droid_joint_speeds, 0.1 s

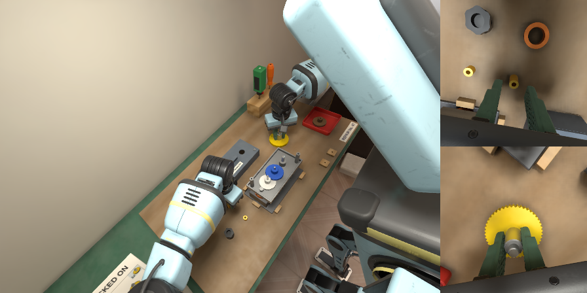R joints 109 41 -98 107 -97 80 -73, 473 -181 40, -1 1 -100, 65 76 0, 21. L joints 109 42 -95 112 82 -83 -19, 452 173 59, 1 0 -100, 100 -1 1, 32. Torso joints 424. Base. Camera 210 320 706, 51 -37 -78, -74 -65 -17

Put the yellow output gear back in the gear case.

[0.05, 0.02, 0.04, 0.04, 0.06, 0.06, 0.01, 1.00, 0.00, 0.00, 0.00, 0.01, 0.00, 0.00, 0.00, 0.71, 0.000, 0.000, 0.000, 0.00]
